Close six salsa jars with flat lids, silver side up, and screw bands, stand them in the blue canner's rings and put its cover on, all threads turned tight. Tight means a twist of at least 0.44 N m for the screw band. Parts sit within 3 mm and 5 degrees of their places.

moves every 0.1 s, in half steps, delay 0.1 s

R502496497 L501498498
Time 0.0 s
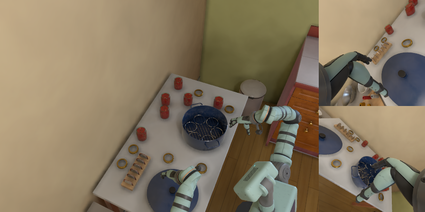C549 R595797461500600500417500555081t513490603i518589604m503590605e668796478 L506815400500600500583500445081t513510603i518411604m503410605e505796319

R503490495 L502490497e504490498
R506476494502500501500e501480498 L506474494502500501500e514462488
R509458493e506462497 L507456492e524440484
R509446493e509448493 L507444492e526430487
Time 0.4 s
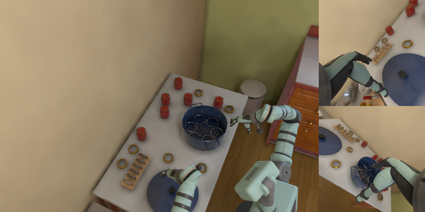C549 R596792461500600501417499555081t513490603i518589604m503590605e668791477 L506810400500600500583501445081t513510603i518411604m503410605e509788317

R504440493e504444493 L505440496e526432492
R499448497e500450496 L501448498e521444496
R497460501e505458496 L497460501e515454497
R496464500e508460495 L497466501e514458496
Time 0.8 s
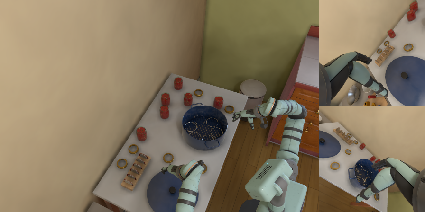C549 R597782460500600501417499555081t513490603i518589604m503590605e669782476 L507799399500600500583501445081t513510603i518411604m503410605e513777315

R498466499e506462497 L498468499e511462497
R501462498e505460496 L499464497e513458498
R499462497e504460498 L499464497e512458500
R498474499e505464499 L498476499500500500500e509464501
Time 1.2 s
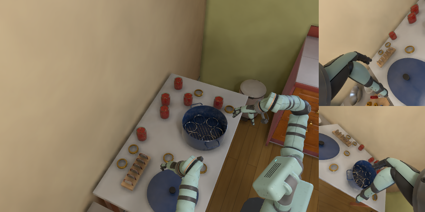C549 R596774461500600501417500555081t513490603i518589604m503590605e671773475 L506792400500600500583500445081t513510603i518411604m503410605e516767314

R496490500500500500500e504480500 L497492501e503480502
Le500496500
R497498501
L498494499500500500500
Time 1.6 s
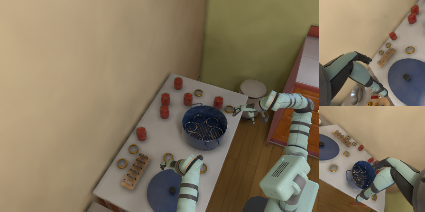C549 R595773461500600500417500555081t513490603i518589604m503590605e671769475 L506791400500600500583500445081t513510603i518411604m503410605e517762314

R502494497500500500500 L502494497
hold
B502496501
B507489502
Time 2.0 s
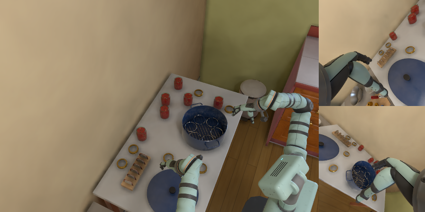C549 R595772461500600500417500555081t513490603i518589604m503590605e671769475 L506791400500600500583500445081t513510603i518411604m503410605e518762314

B512481504
B517473506
B521465507
B525458508
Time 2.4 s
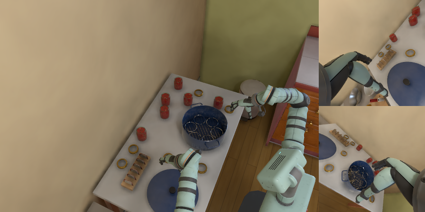C549 R593772471500600500416500554081t513490603i518589604m503590605e670769484 L505791409500600500584500446081t513510603i518411604m503410605e518762322

B529453510
B532448511
B533445512
B535443512
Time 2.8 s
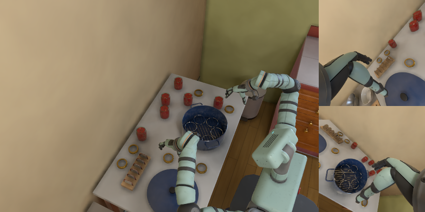C549 R590772499500600500414500551081t513490603i518589604m503590605e666769517 L504791433500600500586500449081t513510603i518411604m503410605e520762348

B536442512
B535443512
B534445511
B533447511
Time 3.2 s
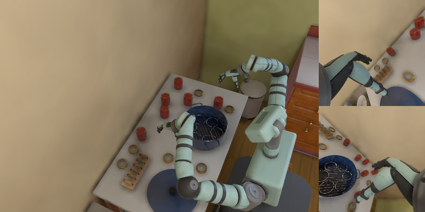C549 R586773525500600500412500548081t513490603i518589604m503590605e662769540 L502791456500600500588500452081t513510603i518411604m503410605e521762367

B530451510
B526457509
B523463508
B519469507
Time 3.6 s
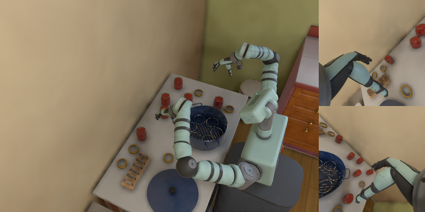C549 R582773548500600500411500545081t513490603i518589604m503590605e657768566 L500791477500600500589500454081t513510603i518411604m503410605e521762389

B514477505
B508486503
B504494501
hold
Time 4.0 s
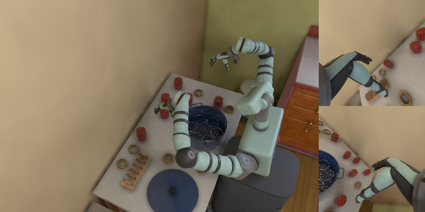C549 R580773557500600500410500544081t513490603i518589604m503590605e653768579 L499791485500600500590500456081t513510603i518411604m503410605e521761400

hold
hold
hold
hold
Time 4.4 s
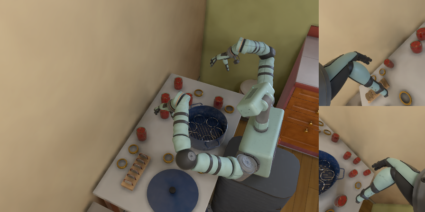C549 R579772556500600500410500544081t513490603i518589604m503590605e654768579 L499791484500600500590500456081t513510603i518411604m503410605e521761400

hold
hold
hold
hold
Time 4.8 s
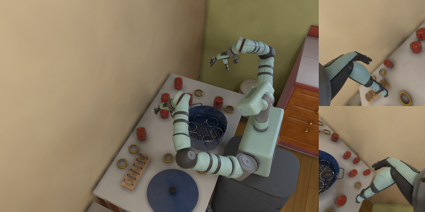C549 R580772556500600500410500544081t513490603i518589604m503590605e654769579 L499791484500600500590500456081t513510603i518411604m503410605e521761400

L491502499498514508500t500498501i500502501m500502500
L481508501495530516500t500493501i500507501m500508500
L476522490494546522500t500489501i500511501m500512500
L475536476494556526500t500487500i500512500m500512500
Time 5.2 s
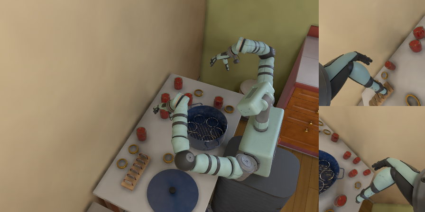C549 R580772557500600500410500544081t513490603i518589604m503590605e654769579 L495793484489599498578507438073t513503605i518419606m503418605e519767397

L477550461495560527500t500488500i500511500m500512500
L479560448495562527500t500488500i500511500m500512500
L481572438495564525500t500487500i500512500m500512500
L480582431493564524500t500487500i500511500m500512500
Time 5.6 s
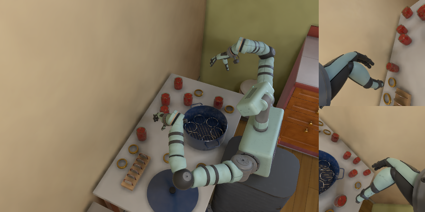C549 R579772556500600500410500544081t513490603i518589604m503590605e654769579 L489807474469595504539516409043t513488605i518433606m504433605e518782379

L476590435491562523500t500496500i500505500m500505500
L472596444489560519500t501491498i500507499m500504499
L467602457489558519500t500499500i500503500m500502500
L460604470489554519500t500497500i500504500m500504500
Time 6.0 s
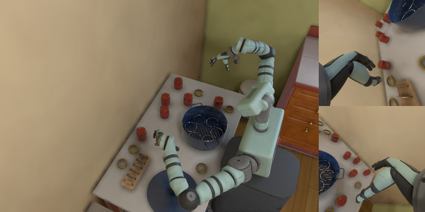C549 R580772556500600500410500544081t513490603i518589604m503590605e654769579 L483828462459590514492512401026t513479604i518442605m504440605e523794366

L458600485490548517500t500492499i500506499m500503500
L458592496491540516500t502476492i499516495m500508497
L463578504493530512500t500499500i500501500m500501500
L472562509494520510500t499508502i500494502
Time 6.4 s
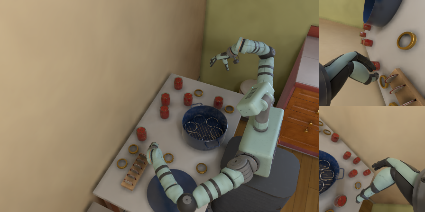C549 R579772556500600500410500544081t513490603i518589604m503590605e654769579 L473849461455587521462503407004t514466601i517452603m504446604e521807369

L479542508496512507500
L487526506497508505500e492516521
L495512501
L500500500
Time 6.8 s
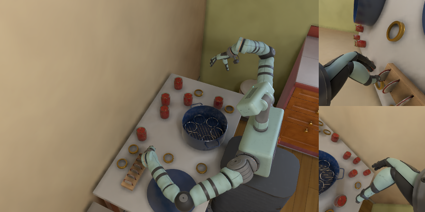C549 R579772556500600500410500544081t513490603i518589604m503590605e654768579 L470856462454586523456500410022t513478604i517444606m504444605e519812373

L503498499500500500500
hold
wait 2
R504496498 L503494499
R504494498 L503492499
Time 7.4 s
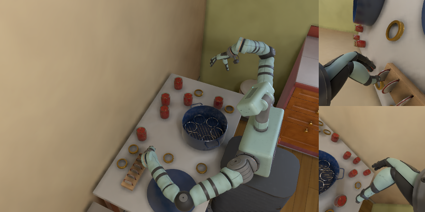C549 R579772556500600500410500544081t513490603i518589604m503590605e654768579 L469857463454586523456500410022t513478604i517443606m504444605e519812373

hold
hold
hold
L496510502t500495500i500506500m500505500
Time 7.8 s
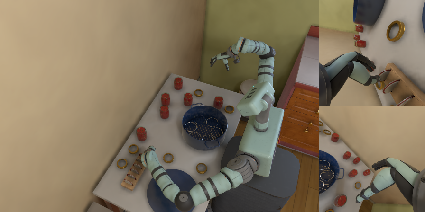C549 R580772556500600500410500544081t513490603i518589604m503590605e654768579 L470856463454586523456500410022t513478604i517443606m504444605e519812373

L492522505
L491526507t500495500i500507499m500505500
L493522508t500496500i500507499m500505500
L498512503t500496500m500505500
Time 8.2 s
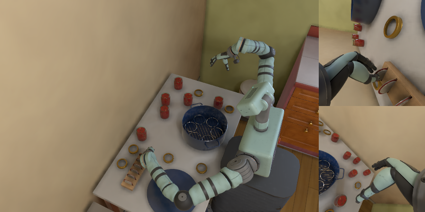C549 R579772556500600500410500544081t513490603i518589604m503590605e654768579 L468861464454586523456500410011t513473604i517450605m504449605e519814375

Lt500496500i500504500m500505500
Lt500496500i500504500m500505500
Lt500496500i500504500m500505500
Li500503500m500504500
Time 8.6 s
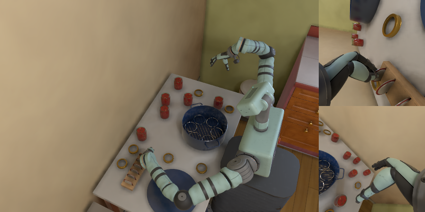C549 R580772556500600500410500544081t513490603i518589604m503590605e654768579 L467862464454586523456500410002t513469605i517455605m504455605e518816376

R503498499 Lt500496498i500502499m500500499
R500498500t500502501i500498501m500497500 Lt501494498i500503499m500500499
R487500511500498500500t500503501m500499500 L500492500t501493498m500502499
R472502528500494500500t500506501i500496501m500498500 L500486500i500505498m500503499
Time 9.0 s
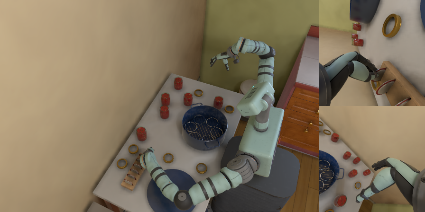C549 R579772556500600500410500544081t513491604i518588605m503588605e654768579 L467862464454586523456500410000t513468604i518456606m503455605e518816376

R460512556500488500500t500502501i500499500m500499500 L501480498
R456526579500484500500i500499500m500498500 L503474499
R461538593501484503500t500498500 L503468502
R468546597501486503500 L502466501
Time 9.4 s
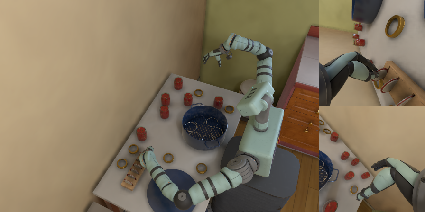C549 R569778573500600499406501534080t513493604i518585605m503586605e652772581 L467857464453586523456500410000t513468605i518457605m503456605e518813376

R474560591502488501500 L503458499503500499500
R478576580502488501500 L503450502506502497500
R485590565502490501500 L509436519514502488500
R488600551502492501500 L516430540524504479500
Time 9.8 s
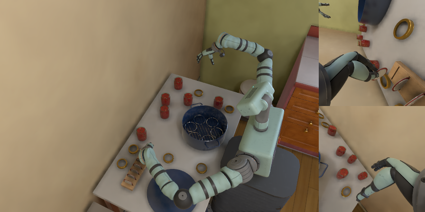C549 R564792589500600499403501526081t513493604i518585605m503586605e653776582 L468849465456586526455504411000t513468605i518457605m503456605e518811376

R491608539502494501500 L525438568529504475500e484504539
R493612531502494501500 L532452591530504473500e482514554
R496612523502494501500 L536468600527502474500e483524564
R497612517499496502500 L537480603523502476500e488530572
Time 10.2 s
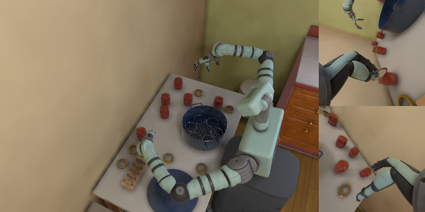C549 R561816598500600500402500521081t513493604i518585605m503586605e656780583 L474837483473585545456530415000t513468605i518457605m503456605e515811383

R497612512499496502500 L539488604519502479500e489528577
R499612509502496501500 L540494605518502481500e495526580
R499612506 L540498605517502482500
R500606504500498500500 L540498605516500481500
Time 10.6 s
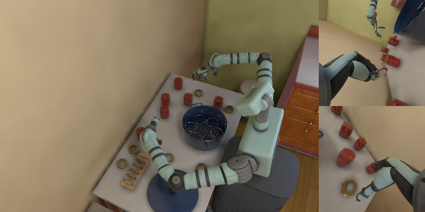C549 R560842601500600500402500518081t513493604i518585605m503586605e656785584 L482835507488581557461549422000t513468605i518457605m503456605e512816399

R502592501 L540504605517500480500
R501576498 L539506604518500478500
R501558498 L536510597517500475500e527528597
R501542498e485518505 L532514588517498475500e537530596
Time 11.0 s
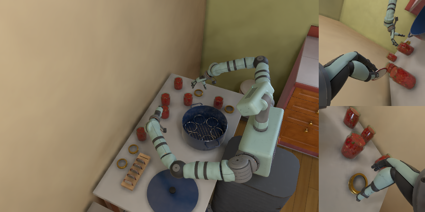C549 R560863602500600500401500517081t513493604i518585605m503586605e652794586 L492836533504574568472566430000t513468605i518457605m503456605e516824425

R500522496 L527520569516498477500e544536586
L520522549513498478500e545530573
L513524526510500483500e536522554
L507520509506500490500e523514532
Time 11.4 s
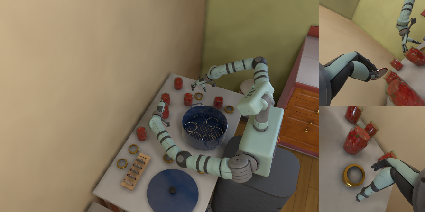C549 R560867601500600500402500517081t513493604i518585605m503586605e651795587 L496841546515565574484576437000t513468605i518457605m503456605e525831440

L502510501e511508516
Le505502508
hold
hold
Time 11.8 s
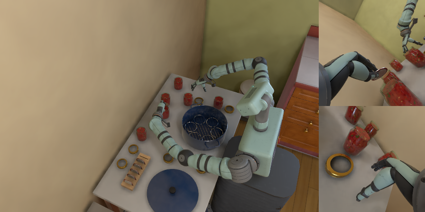C549 R560867601500600500402500517081t513493604i518585605m503586605e651795587 L496843547516564575486577437000t513468605i518457605m503456605e526832441

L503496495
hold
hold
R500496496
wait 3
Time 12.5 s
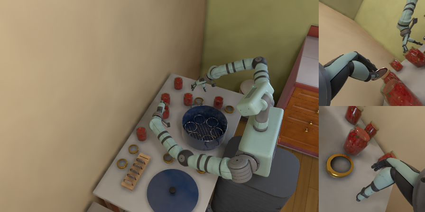C549 R560867601500600500402500517081t513493604i518585605m503586605e651795587 L496843547516564575486577437000t513468605i518457605m503456605e526832441

R506488494500484500500
R512482488500468500500
R519482479502452501500
R524484470502440501500
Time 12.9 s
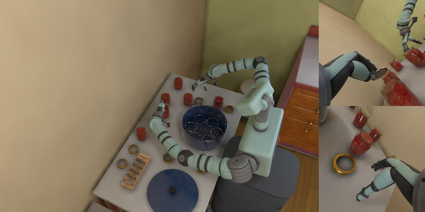C549 R562865600500600500400500501081t513493604i518585605m503586605e652795586 L496843547516564575486577437000t513468605i518457605m503456605e526832441

R522488462500436500500
R515492458500434500500
R504498454500434500500
R493500452498434499500
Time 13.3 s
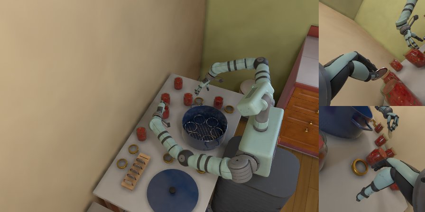C549 R566863592499600501411500454081t513493604i518585605m503586605e653796586 L496843547516564575486577437000t513468605i518457605m503456605e526832441

R483502458498434499500
R475504464500436500500e436538506
R475506471501440498500
R477508480501448498500
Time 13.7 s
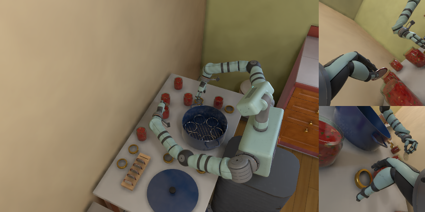C549 R562864584499600500444499417081t513493604i518585605m503586605e644803588 L496843547516564575486577437000t513468605i518457605m503456605e526832441

R487510487500462500500
R495508492502476501500
hold
hold
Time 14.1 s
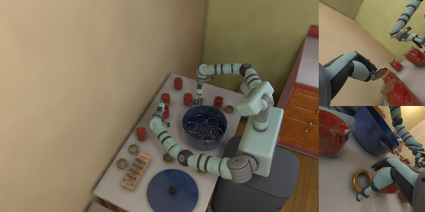C549 R559867582499600500467500406081t513493604i518585605m503586605e634809587 L496843547516564575486577437000t513468605i518457605m503456605e526832441

R501496498500500500500
hold
hold
hold
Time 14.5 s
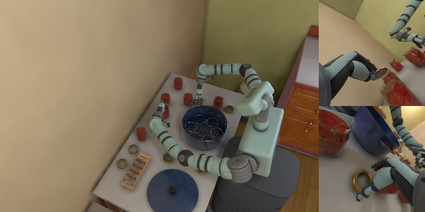C549 R559867582499600500467500406081t513493604i518585605m503586605e633809587 L496843547516564575486577437000t513468605i518457605m503456605e526832441

hold
L503496495
L504496493
hold
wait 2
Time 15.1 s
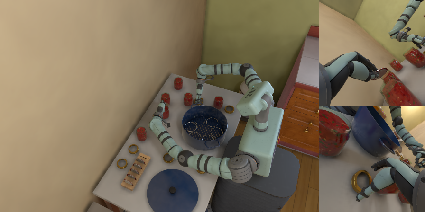C549 R559867582499600500467500406081t513493604i518585605m503586605e633809587 L496843546516564575486577437000t513468605i518457605m503456605e526832440

R502510497t500503500i500498500 L501506498499498497500
R503524495t500504501i500496501m500498500 L500516500499496495500
R502528497501502498500t500501500i500498500 L501516498500496496500
R502524497i500499500m500499500 L500508496
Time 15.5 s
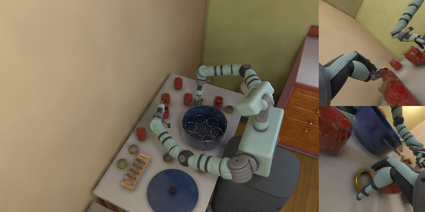C549 R559872582500600500466500406076t513495605i518582606m503585605e633811587 L496846547516564575489577437000t513468605i518457605m503456605e527834441

R502512497t500504501i500496500m500498500 L501504494
R502500497t500500501i500501500m500499500 L501502494
Rt500504501i500498500m500498500
Rt500498499i500502500m500499500
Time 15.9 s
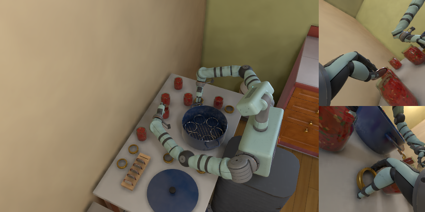C549 R559874582500600500466500406073t513497605i518581606m503583605e633812587 L496848546516564575489577437000t513468605i518457605m503456605e527834441

Rt500499500i500499500m500499500 L503496495
Rt500502500i500498500m500498500
Rt500500499i500501500m500499500
Ri500499500m500497500 Lt500495498i499503499
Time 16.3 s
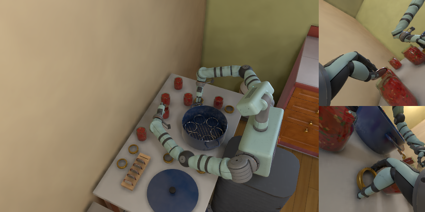C549 R559874582500600500466500406070t513498605i518580606m503582605e633812587 L496848546516564575489577437000t513468605i518457605m503456605e527834441

Rt500504499i500494500m500492500 L502498497497500501500t500498500i500501500m500501500
Rt500510500i500489500m500488500 Lt500501500i500499500m500499500
Rt500512500i500490500m500490500 L502498497495500501500t500501500i500499500m500498500
R501492498t500506501i500499500m500499500 L503498495492500502500t500502500i500498500m500498500
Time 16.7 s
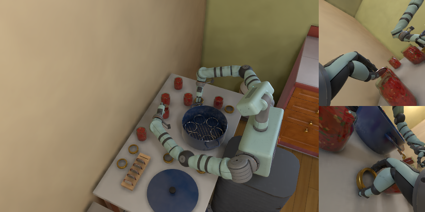C549 R559874582500600500466500406060t513501604i518574606m503574605e633812587 L496848546516566573489575435002t513470605i518456605m503455605e527834441

R502474497t500516500i500494500m500498499 L503496495489500503500t500502500i500497500m500497500
R500450496t501526498i499488500m500494499 L504496498486500504500t500505500i500493500m500493500
R497422494t501525498i499486500m500492499 L502496497485500503500t500510500i500488500m500488500
R493400491t502525497i499483499m500489499 L501496494485500503500t500514500i500484500m500485500
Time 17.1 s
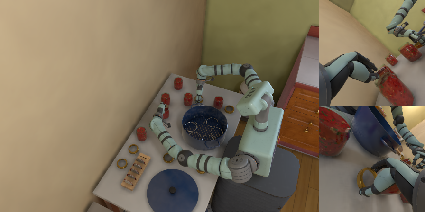C549 R559864581500600501466501406059t513504605i518575606m503575605e634807588 L496849546514574566487568428014t513475605i518449605m503448605e525830440

R485390482500502500500e486452501 L502492489485500505500t500517500i500482500m500483500
R473388475498504499500t501525497 L500492484486500504500t500518500i500482500m500483500
R456398465498504499500m501490499 L496490475490498497500t500518500i500482500m500482500
R440414456500506500500 L493492468495492485500t500518499i500483500m500482500
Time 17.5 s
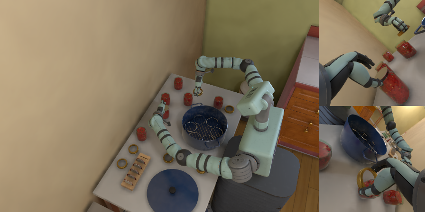C549 R553841577500600500464500407058t513504605i518574606m503575605e630798587 L495848543513580559487560421057t513496605i518426606m503426606e522827437

R422440447500506500500 L490500473495482469500t500515498i500487500m500484500
R408466444499506502500 L488508481493474452500i500491498e491502481
R401492444499506502500 L485518489493470445500
R398510445502506501500 L485522494492470442500
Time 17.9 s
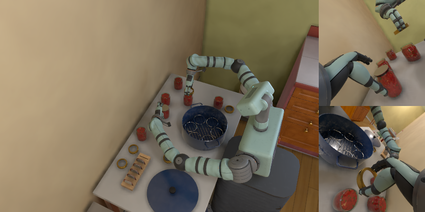C549 R536833567500600500460500408058t513504605i518574606m503575605e617797585 L493849539526577559515557419081t513510604i518413605m503411606e520828432

R398522449502508501500 L486528496494470443500
R398528452501508503500e401514444 L490534501497472442500
R402532458501508503500 L494534506498472441500
R406534466501508503500 L499534509499474442500
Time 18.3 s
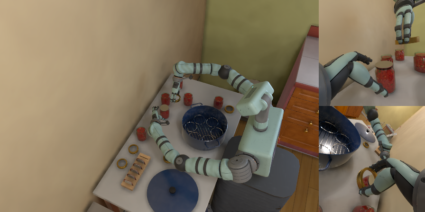C549 R511839555501600500455500411058t513504605i518574606m503575605e591800571 L490857540546561565558534426081t513510603i518413605m503410606e522831433

R425536474501508503500 L505532512501474443500
R445538484502506501500 L513528517501476443500
R468532491502506501500 L521522524501480454500
R490524494 L526518527501484466500
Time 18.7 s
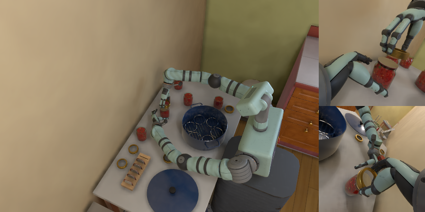C549 R497846551501600499450500413058t513504605i518574606m503575605e577803557 L492864545555539574579506439081t513510603i518413605m503410606e526835437

R501514498 L526512527501492482500
L522508522
L515502511
R505498496502500501500
